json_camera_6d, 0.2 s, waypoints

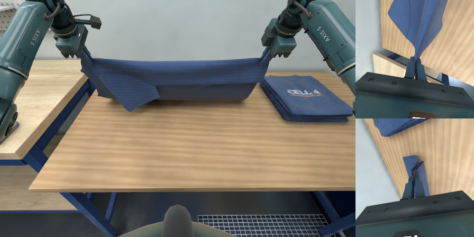R 304 -204 580, 0 39 92, 0 92 -39, 5. L -313 -203 580, 0 39 92, -1 92 -39, 4. Base. Head 0 42. Camera 1289, 0 -74 -67
{"right": {"position": [0.304, -0.204, 0.580], "rotation": [1.000, 0.000, 0.004, 0.001, 0.922, -0.386], "gripper": 0.005}, "left": {"position": [-0.313, -0.203, 0.580], "rotation": [1.000, 0.003, -0.006, -0.005, 0.920, -0.392], "gripper": 0.004}, "base": [0.000, 0.000, 0.000], "head": [-0.001, 0.735]}

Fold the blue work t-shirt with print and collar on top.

{"right": {"position": [0.303, -0.200, 0.583], "rotation": [1.000, -0.001, 0.000, 0.001, 0.923, -0.385], "gripper": 0.004}, "left": {"position": [-0.314, -0.200, 0.583], "rotation": [1.000, 0.000, -0.003, -0.001, 0.922, -0.387], "gripper": 0.002}, "base": [0.000, 0.000, 0.000], "head": [-0.001, 0.734]}
